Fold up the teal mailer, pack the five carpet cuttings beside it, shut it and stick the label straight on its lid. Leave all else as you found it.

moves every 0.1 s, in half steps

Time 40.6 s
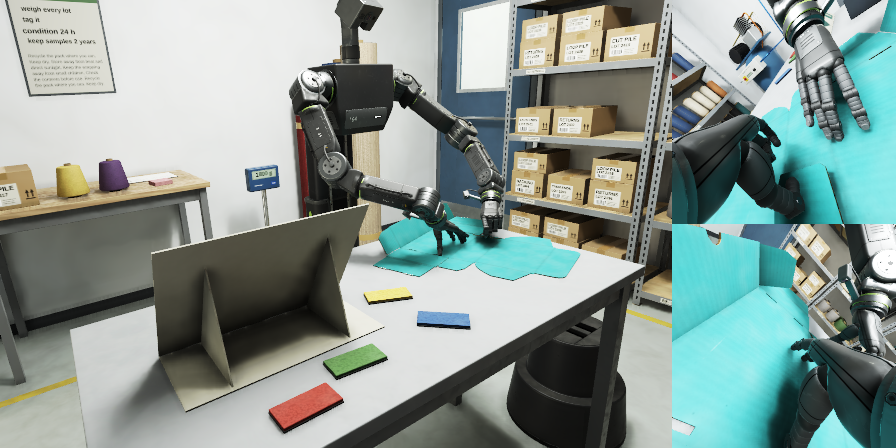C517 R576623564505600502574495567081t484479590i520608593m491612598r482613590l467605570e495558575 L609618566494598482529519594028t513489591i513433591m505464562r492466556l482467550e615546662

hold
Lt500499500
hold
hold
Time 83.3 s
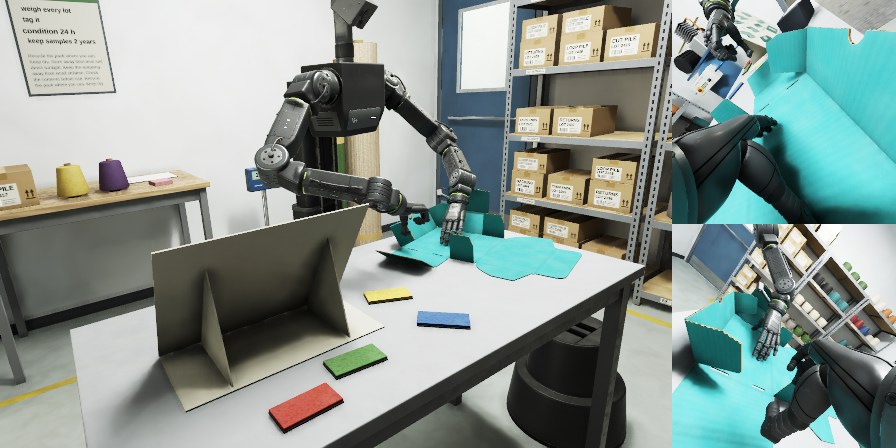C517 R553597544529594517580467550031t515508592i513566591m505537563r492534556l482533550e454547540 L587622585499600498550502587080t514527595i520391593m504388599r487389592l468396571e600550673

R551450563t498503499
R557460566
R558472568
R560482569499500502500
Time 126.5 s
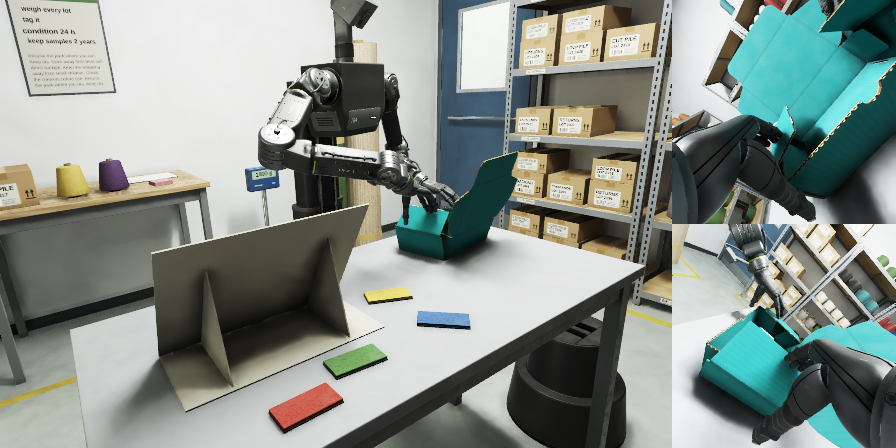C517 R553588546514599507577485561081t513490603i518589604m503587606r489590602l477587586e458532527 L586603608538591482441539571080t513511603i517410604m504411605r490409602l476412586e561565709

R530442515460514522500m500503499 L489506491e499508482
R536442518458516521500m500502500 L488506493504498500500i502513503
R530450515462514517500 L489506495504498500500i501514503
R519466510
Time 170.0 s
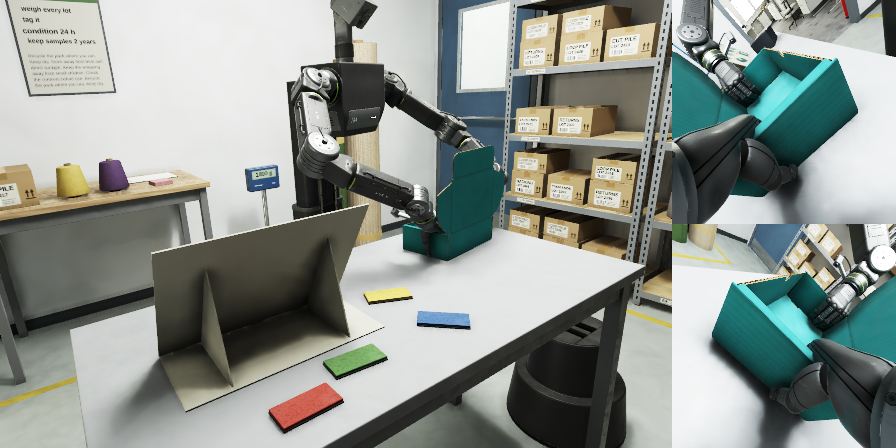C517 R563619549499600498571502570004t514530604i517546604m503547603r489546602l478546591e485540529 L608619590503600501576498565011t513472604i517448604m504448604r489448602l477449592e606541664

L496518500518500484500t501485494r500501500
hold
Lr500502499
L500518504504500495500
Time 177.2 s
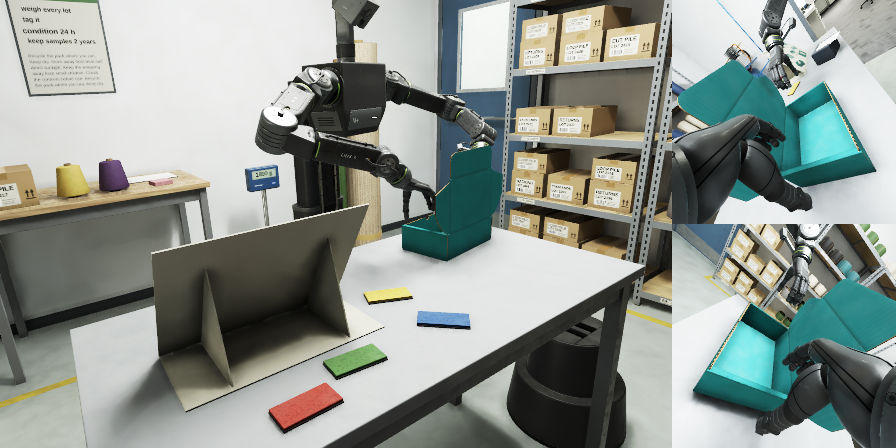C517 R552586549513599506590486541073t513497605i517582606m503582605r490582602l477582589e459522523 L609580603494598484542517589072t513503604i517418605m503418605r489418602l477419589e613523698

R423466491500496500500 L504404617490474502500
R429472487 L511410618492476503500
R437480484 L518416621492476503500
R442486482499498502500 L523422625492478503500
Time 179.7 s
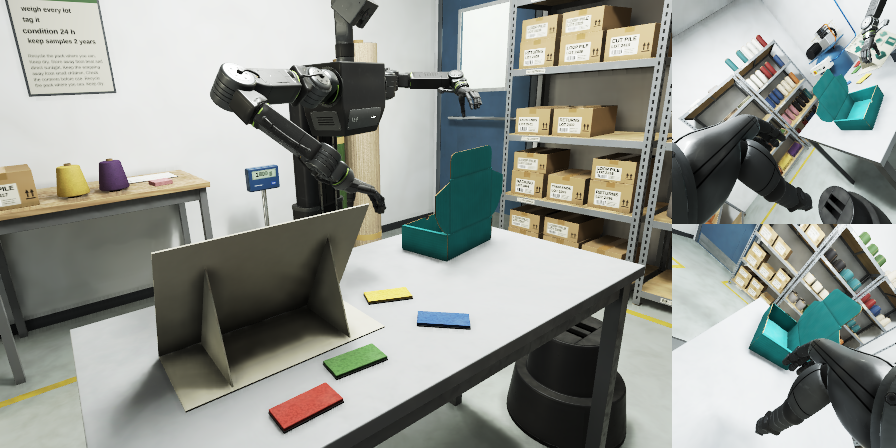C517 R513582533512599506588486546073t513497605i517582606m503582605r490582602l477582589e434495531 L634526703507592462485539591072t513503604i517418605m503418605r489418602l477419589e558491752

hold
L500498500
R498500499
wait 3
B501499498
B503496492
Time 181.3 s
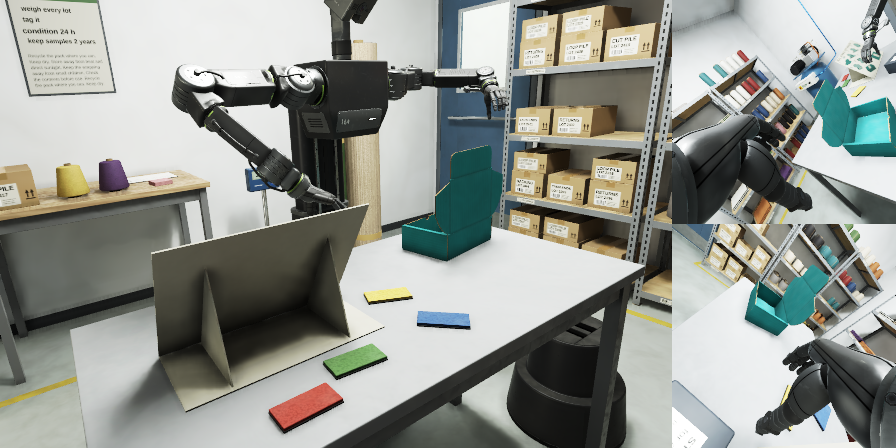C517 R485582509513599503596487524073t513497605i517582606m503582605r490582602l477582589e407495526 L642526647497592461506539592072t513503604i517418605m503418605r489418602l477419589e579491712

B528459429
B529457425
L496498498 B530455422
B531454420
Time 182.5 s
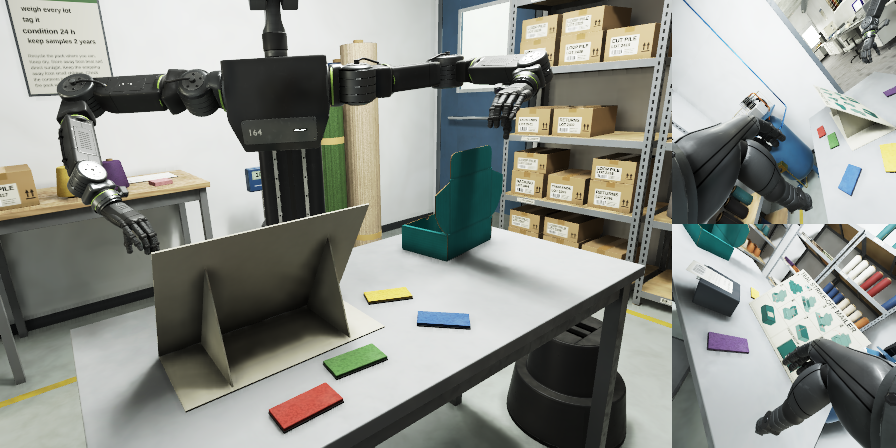C517 R376582485512599494589486456073t513497605i517582606m503582605r490582602l477582589e328495549 L584526488473592472564539566072t513503604i517418605m503418605r489418602l477419589e580491579

B524465438
B522468444
B520472451
R501498503 B517477458
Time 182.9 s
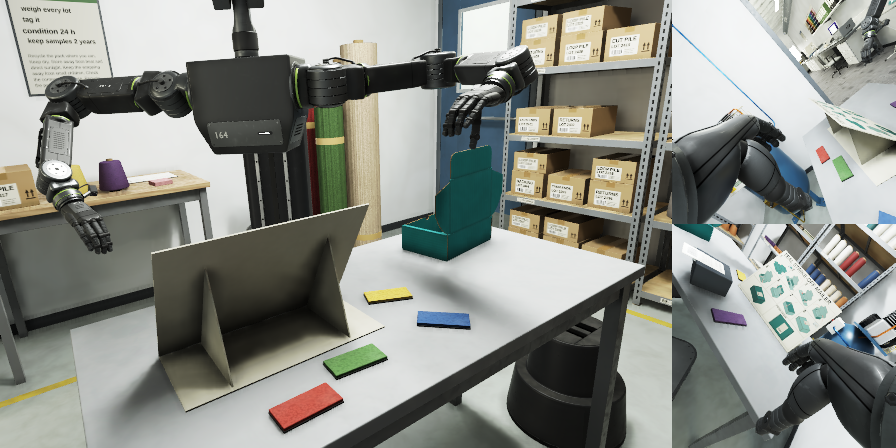C517 R349582492511599492580486441073t513497605i517582606m503582605r490582602l477582589e313495563 L555526459469592477575539554072t513503604i517418605m503418605r489418602l477419589e566491549

B514481466
B511485474
B508490482
B504495490
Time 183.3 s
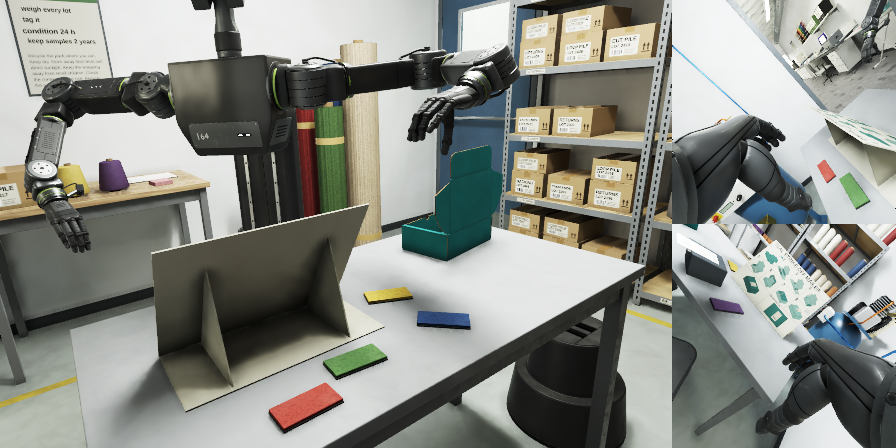C517 R336582497510599491575486435073t513497605i517582606m503582605r490582602l477582589e306495571 L538526446467592480579539547072t513503604i517418605m503418605r489418602l477419589e557491535

hold
hold
hold
hold
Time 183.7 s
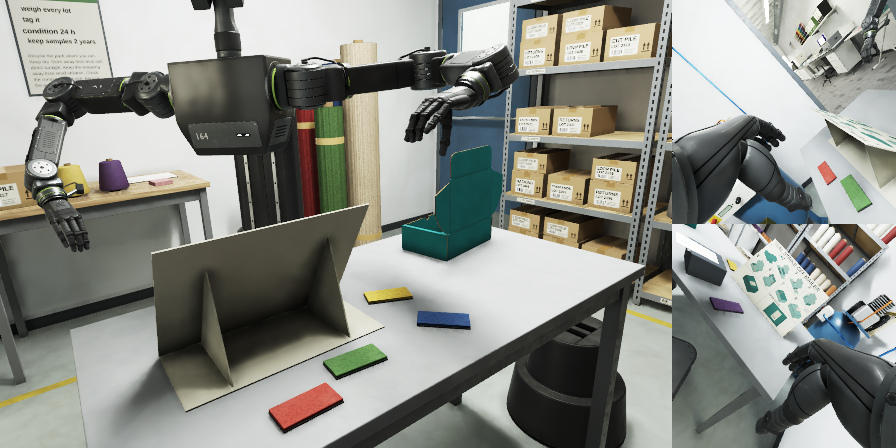C517 R336582497510599491574486434073t513497605i517582606m503582605r490582602l477582589e306495571 L538526446467592480579539547072t513503604i517418605m503418605r489418602l477419589e556491534

hold
hold
hold
hold
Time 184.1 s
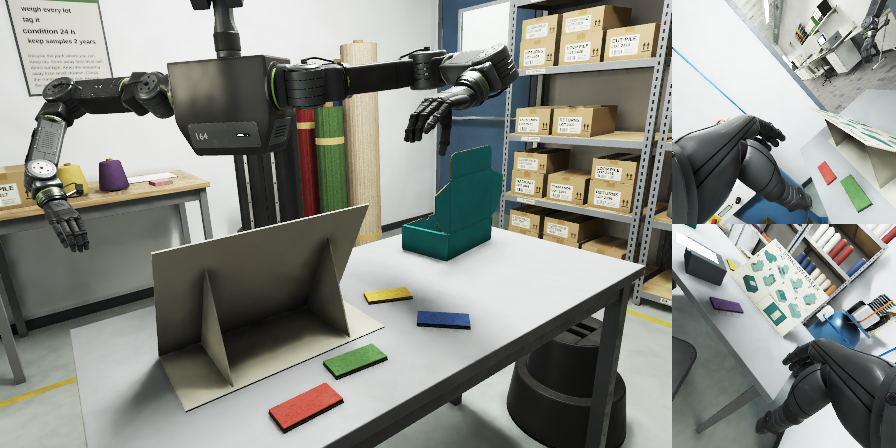C517 R336582497510599491574486434073t513497605i517582606m503582605r490582602l477582589e306495571 L538526445467592480579539547072t513503604i517418605m503418605r489418602l477419589e557491534

hold
Lt500503499i500495498m500498499
Lt500513497i500486494m500490497r500494498l499497498
Lt500522491i500479490m500484494r500486495l499490494
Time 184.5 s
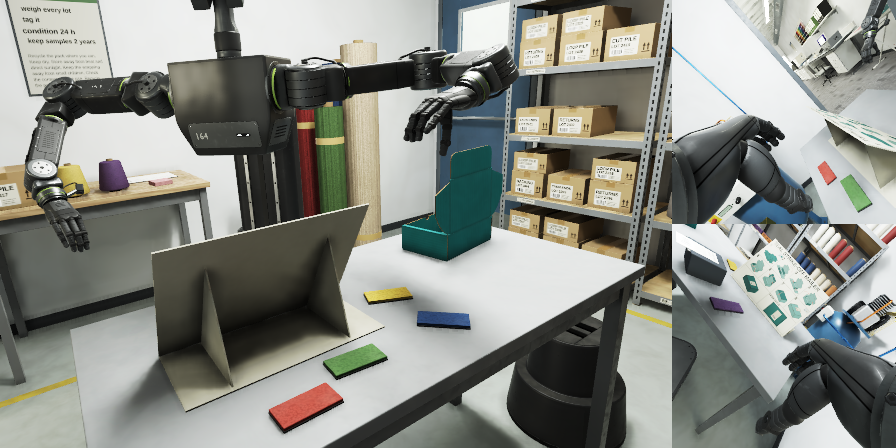C517 R336582497510599491574486434073t513497605i517582606m503582605r490582602l477582589e306495571 L538526445467592480579539547080t513507604i517413603m503415604r489417602l477419589e557491534

Lt500523487i500480489m500479490r500476489l498483489
Lt498516489i500484490m500480489r501481490l497478482
Lt500508492i500491493l498484485
Lt500503496m500493495r500492494
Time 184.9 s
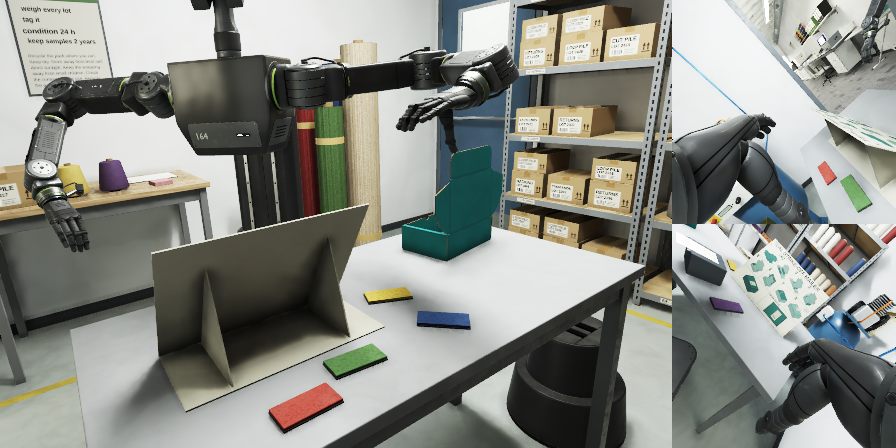C517 R336582497510599491574486434073t513497605i517582606m503582605r490582602l477582589e306495571 L538526445467592480579539547080t512530591i517391591m503392593r490394591l474398574e557491534

Lr500495496l500496495
L498506499501500498500l500498498
L496542494504500491500
L491584485505502483500
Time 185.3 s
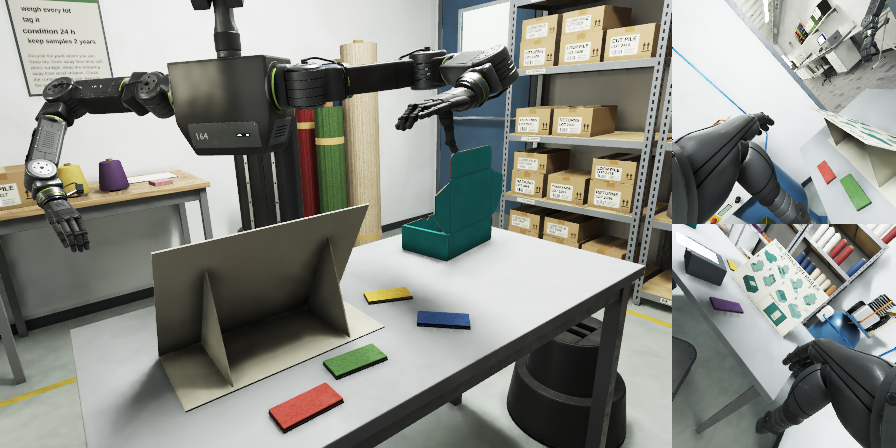C517 R336582497510599491574486434073t513497605i517582606m503582605r490582602l477582589e306495571 L538528445468593480580538547080t513531589i517390590m503389591r490389588l474394569e557491534

L489618480508502477500
L488634477507502473500
L486640477508502471500
L486640477508502471500
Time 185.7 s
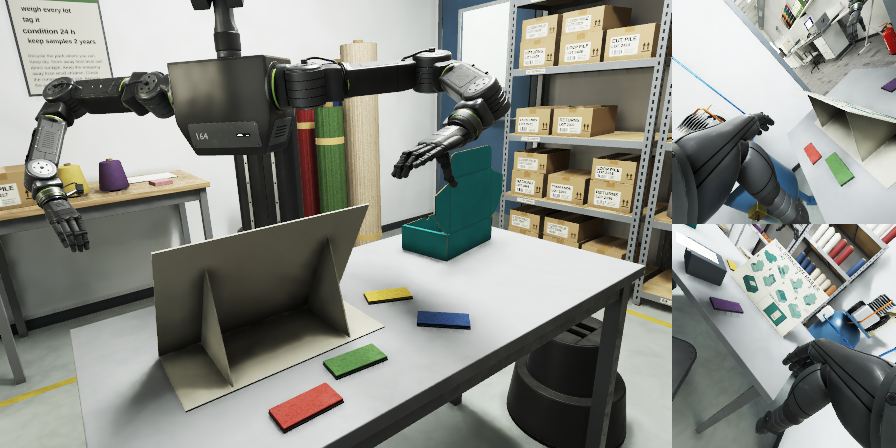C517 R336582497510599491574486434073t513497605i517582606m503582605r490582602l477582589e306495571 L536548442480597485584525548080t513531589i517390590m503389591r490389588l474395570e558493527

L484638476508502471500
L480636476507502473500
L472632473507502475500
L462626471505502478500
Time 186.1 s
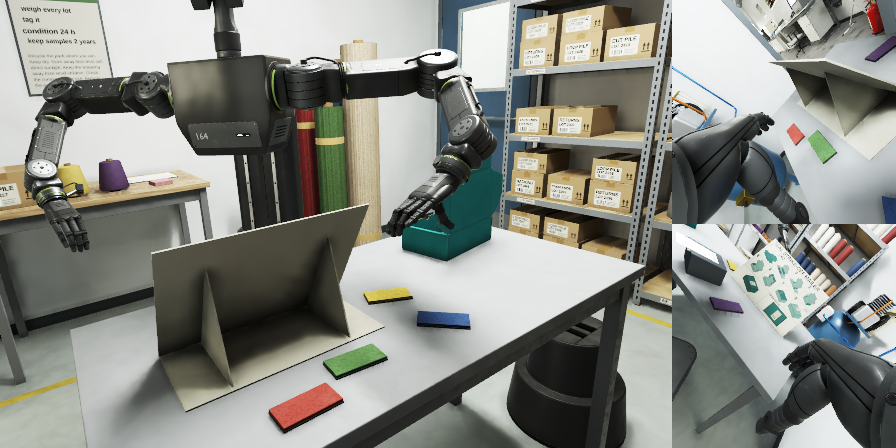C517 R336582497510599491574486434073t513497605i517582606m503582605r490582602l477582589e306495571 L534570437494599490588510547080t513531589i517390590m503389591r490389588l474395570e558495516

L450618465503500482500
L438612463504500486500
L426606460502500490500
L414600457501500492500
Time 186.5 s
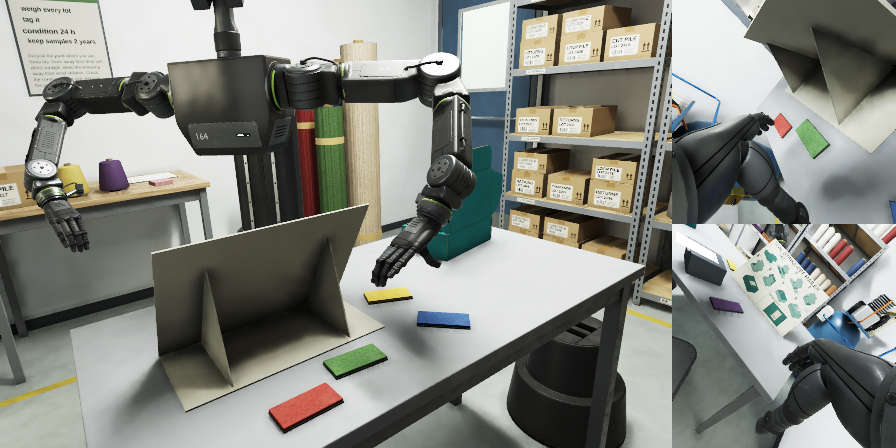C517 R336582497510599491574486434073t513497605i517582606m503582605r490582602l477582589e306495571 L525588432502600492588502547080t513531589i517390590m503389591r490389588l474395570e555499500

L406594456
L400590453
L397588452
L400582453e444564417
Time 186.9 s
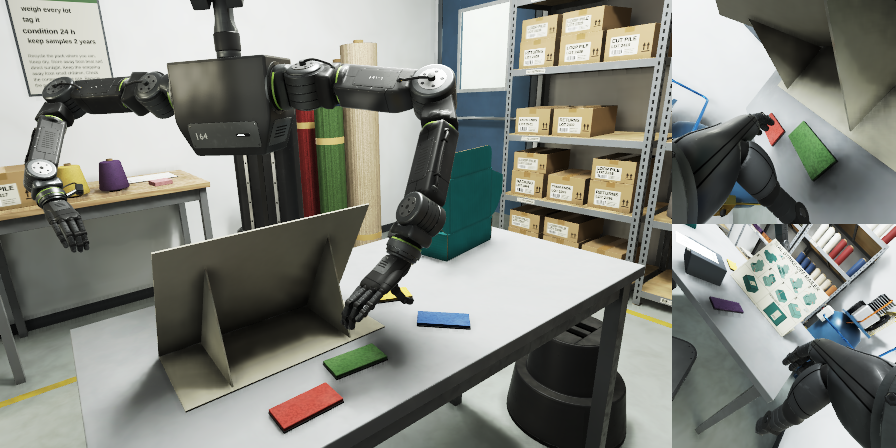C517 R336582497510599491574486434073t513497605i517582606m503582605r490582602l477582589e306495571 L510603424504600493588499547080t513531589i517390590m503389591r490389588l474395570e548507484

L425560468e456554444
L455534483
hold
hold
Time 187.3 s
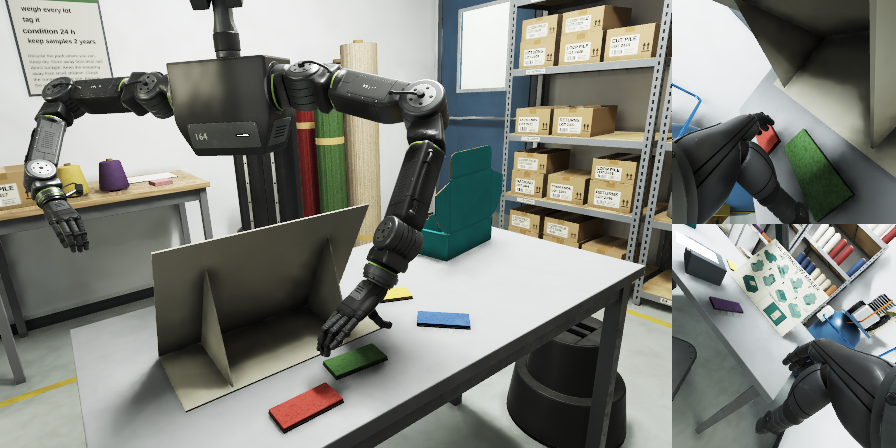C517 R336582497510599491574486434073t513497605i517582606m503582605r490582602l477582589e306495571 L501611420505600493588499547080t513531589i517390590m503389591r490389588l474395570e543513477

hold
hold
L501526498
L501550498499502502500e485550500
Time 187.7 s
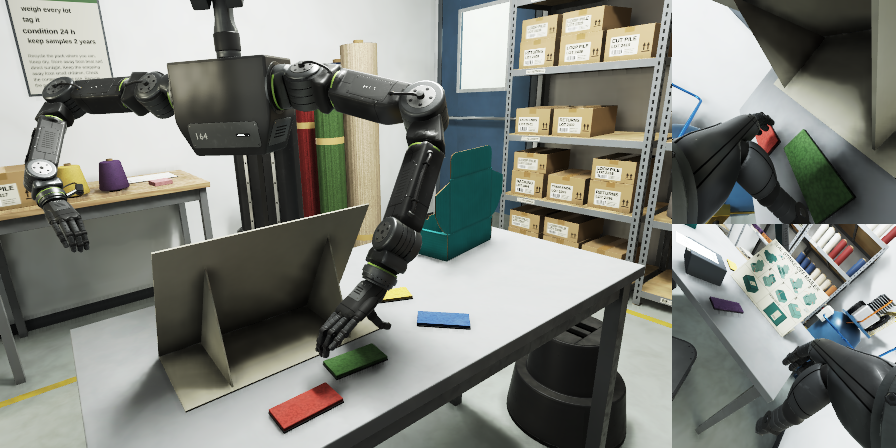C517 R336582497510599491574486434073t513497605i517582606m503582605r490582602l477582589e306495571 L501612420504600492588500547080t513531589i517390590m503389591r490389588l474395570e543514477

L500562500e481562503
L501556503e482558506
L501536503e488536503
Le494520504
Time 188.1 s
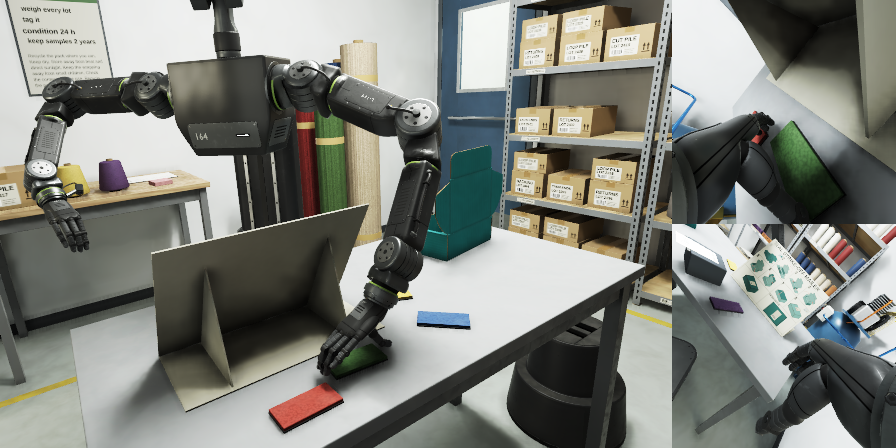C517 R336582497510599491574486434073t513497605i517582606m503582605r490582602l477582589e306495571 L501621420504600493589500546080t513531589i517390590m503389591r490389588l474395570e540522477

hold
hold
hold
hold
Lt500498503i500503503m500503503r500503503l501502503
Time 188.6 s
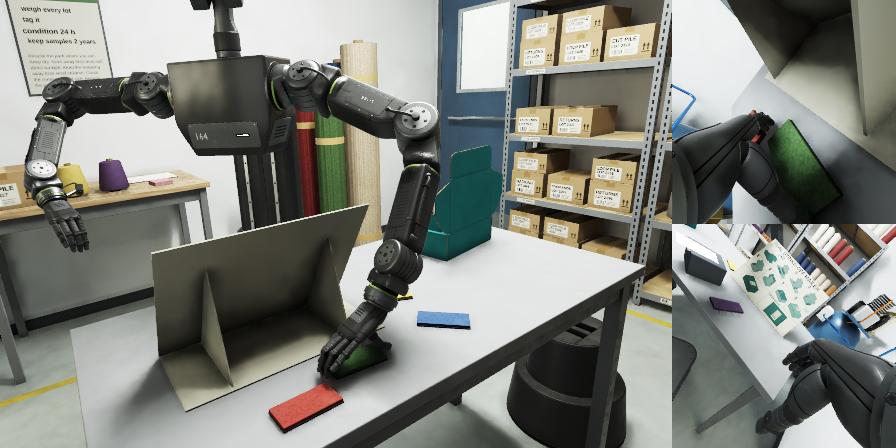C517 R336582497510599491574486434073t513497605i517582606m503582605r490582602l477582589e306495571 L501622420504600492589500546080t513531589i517390590m503389591r490389588l474395570e540524478

Lt500492507i500509507m500509507r500508507l502507508
Lt500489509i500513509m500512509r500512509l502510510
Lt500490507i500513509m500513509r500513509l501511510
Lt500496503i500508505m500507504r500507504l500504504
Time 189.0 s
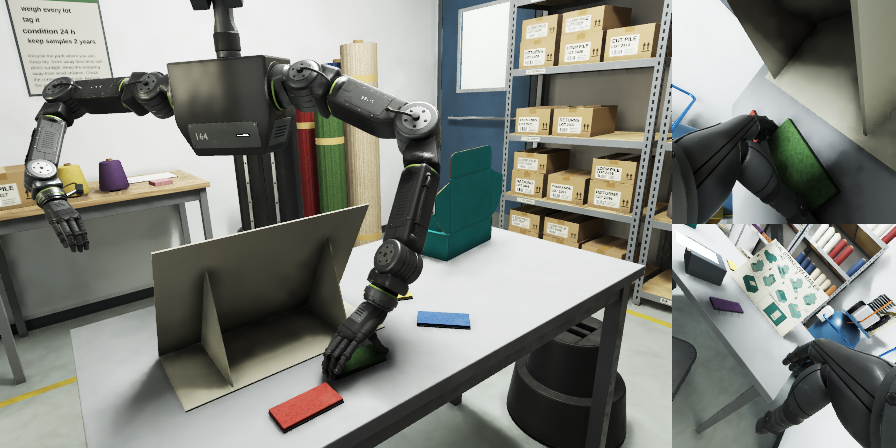C517 R336582497510599491574486434073t513497605i517582606m503582605r490582602l477582589e306495571 L501622420504600492589500546080t512523597i517400598m503400600r490400596l476404580e540523478

Lt500502498i500500499m500498497r500502501
Lt500501498
Lt500498500i500502501m500501500l501501501
Lt500494503i500506503m500504503l501504503
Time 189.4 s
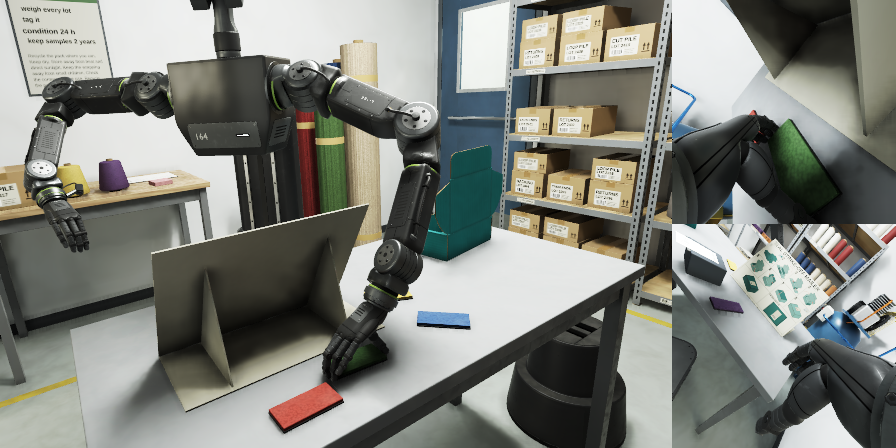C517 R336582497510599491574486434073t513497605i517582606m503582605r490582602l477582589e306495571 L501622420504600492589501546080t513523596i517400597m503399598r490402597l476405581e540524478

Lt500494503i500507504m500505503
Lt500493504i500507504m500504503l500504503
Lt500491504i500508504m500505502r500501500
Lt500490504i500510504m500506502l500502502
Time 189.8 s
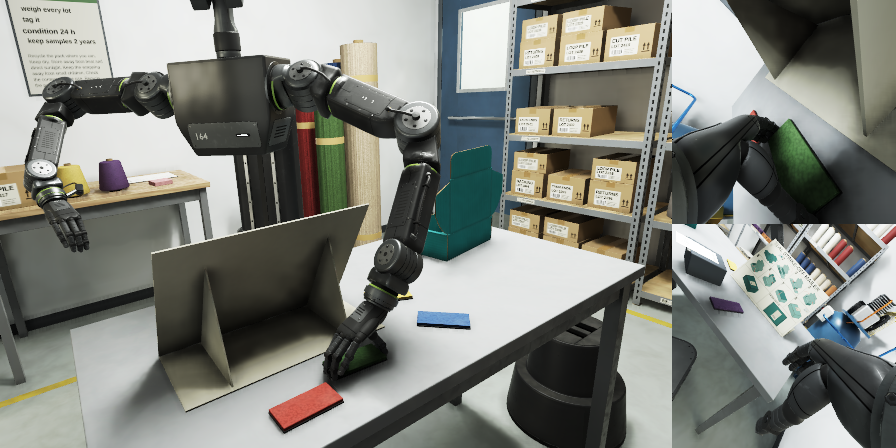C517 R336582497510599491574486434073t513497605i517582606m503582605r490582602l477582589e306495571 L501621420503600492589501546080t513521598i518401599m503401600r490402597l476410584e540523478

Lt500488504i500511504m500507502l500502501
L500490500
L500476500
L500454500
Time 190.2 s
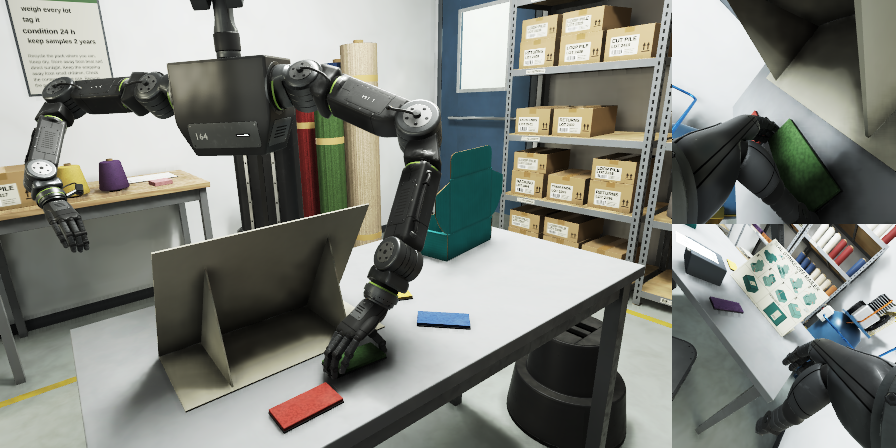C517 R336582497510599491574486434073t513497605i517582606m503582605r490582602l477582589e306495571 L501620419504600492589500546080t514519598i518401599m503401601r490402597l476412585e540522478

L501440503t498490503i500512505r500501501
L501450503
hold
Lt498491503r501503501
